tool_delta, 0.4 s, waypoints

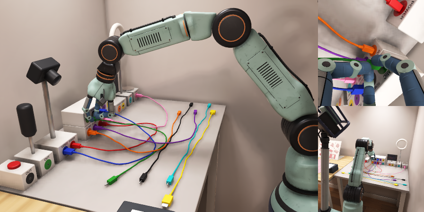R -226 363 881, -34 93 13, -88 -36 30, 6, tips 0 -8 132, 12 2 145, -12 2 145. Base. Camera 446, -1 35 94, 100 2 0

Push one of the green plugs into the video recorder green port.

R500509502500500500494t500503500i479494487m520495489 B500500500
